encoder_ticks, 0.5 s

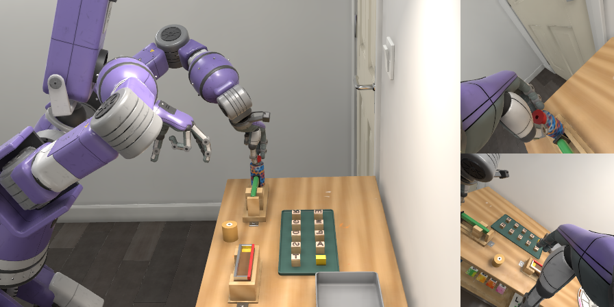R joints 154 27 -78 136 -88 100 -72, 355 -16 255, 0 0 -100, 100 0 0, 96, tips 15 -12 123, 24 105 124, 6 106 125, -10 40 66. L joints -23 135 49 113 80 -94 135, 507 290 113, 0 1 -100, -26 -97 -1, 26, tips 14 -25 124, 24 -65 126, 6 -66 126, -10 -43 56. Torso joints 327. Base. Camera 614 -1276 796, -11 91 -39, 99 8 -8
3800,2357,1156,3591,1052,3186,1231,96,15,-12,123,24,105,124,6,106,125,-10,40,66,1791,3583,2604,3328,2955,981,3586,26,14,-25,124,24,-65,126,6,-66,126,-10,-43,56,327,0,0,2048

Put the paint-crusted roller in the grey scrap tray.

3801,2357,1157,3590,1054,3187,1230,96,15,-12,123,24,106,124,5,106,125,-10,40,66,1884,3344,2547,3469,2754,1286,2981,35,15,-22,124,24,-72,125,6,-72,126,-10,-41,65,326,0,0,2048
